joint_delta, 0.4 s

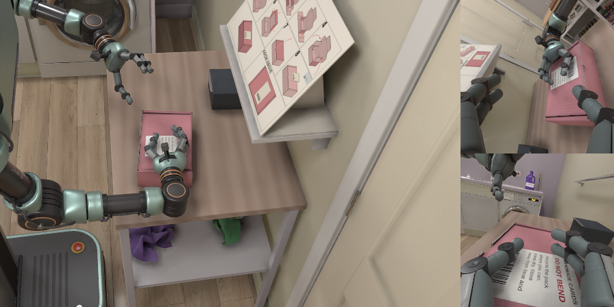R joints 8 -9 76 77 -86 -19, 465 68 896, 3 100 -7, 97 -1 23, 37, tips 0 -28 145, 12 27 146, -12 27 146. L joints -30 54 121 131 -37 -68, 400 186 986, 46 -87 -18, -45 -6 -89, 100, tips 0 59 146, 12 -58 146, -12 -57 146. Torso joints 734. Base. Camera 344 -886 1967, 21 61 -76, 97 -20 10

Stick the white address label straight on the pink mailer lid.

R515506429545493444501t500499501i500500501m500501501 L504493497493496506501t500500499i500500500m500499500 B500500500
